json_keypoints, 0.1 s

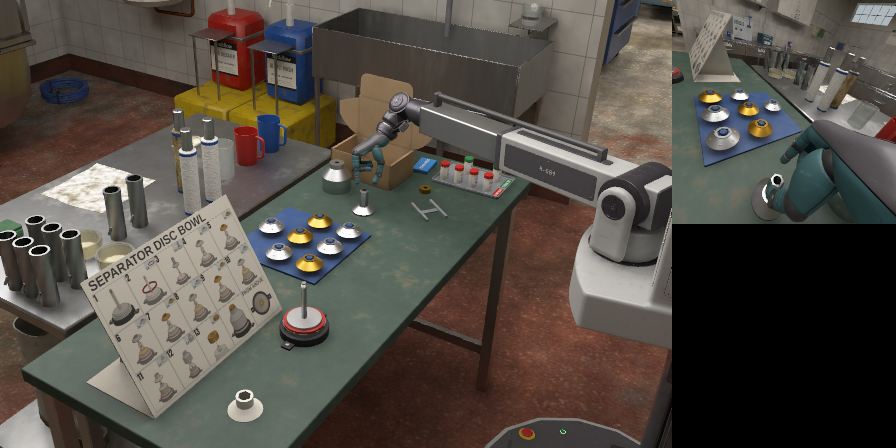R 752 -223 102, -17 34 -93, 89 46 1, 16, tips 15 23 122, 15 72 123, 7 36 87, -9 31 78, -18 32 70. Base. Camera 96 1568 1077, 33 -80 -51, -92 -39 1
{"arm": {"points": [772.1, -263.7, 213.5, 735.9, -231.4, 102.3, 767.9, -214.8, 102.5], "thumb": [15.2, 23.1, 122.0], "index": [15.1, 72.1, 123.0], "middle": [6.6, 36.2, 86.9], "ring": [-8.6, 31.0, 78.4], "little": [-18.5, 32.0, 70.5]}, "base": [0.0, 0.0, 0.000]}

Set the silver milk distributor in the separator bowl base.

{"arm": {"points": [775.4, -262.7, 207.7, 737.8, -232.4, 96.4, 768.8, -214.2, 96.7], "thumb": [15.0, 22.8, 122.0], "index": [14.9, 72.5, 123.1], "middle": [6.1, 36.3, 86.8], "ring": [-8.6, 31.2, 77.9], "little": [-18.3, 32.8, 70.4]}}
